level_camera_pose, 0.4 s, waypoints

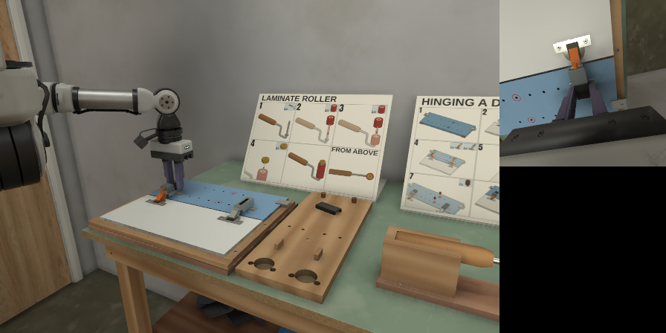R -217 303 839, 0 100 0, -86 0 51, 25. Base. Camera 344, -1 30 95, 100 4 0
R446576460500600500414500551025 B500500500

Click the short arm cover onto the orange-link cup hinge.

R446575460500600500414500551042
